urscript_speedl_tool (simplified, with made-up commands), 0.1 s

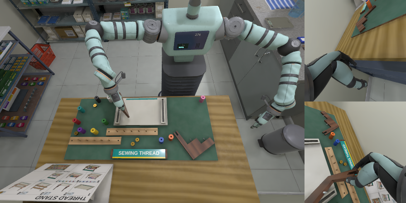R -197 645 324, -12 99 11, 40 15 -90, 14, tips 14 20 104, 13 55 105, 5 37 52. L 591 850 287, -1 100 0, 66 0 75, 34, tips 13 -8 105, 13 -71 106, 5 -37 62. Base. Camera 913, -5 88 48, 100 5 0

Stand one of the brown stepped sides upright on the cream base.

right: speedl(in_tool([-0.131, -0.048, 0.059, 0.03, 0.08, 0.71]), a=5)
right: rq_move(253)
right: set_thumb([0.000, 0.000, 0.000])
right: set_index([0.000, 0.000, 0.000])
right: set_middle([0.000, 0.000, 0.000])
left: speedl(in_tool([0.000, 0.000, 0.000, 0.00, 0.00, 0.00]), a=5)
left: rq_move(150)
left: set_thumb([0.000, 0.000, 0.000])
left: set_index([0.000, 0.000, 0.000])
left: set_middle([0.000, 0.000, 0.000])
set_base([0.000, 0.000, 0.00])
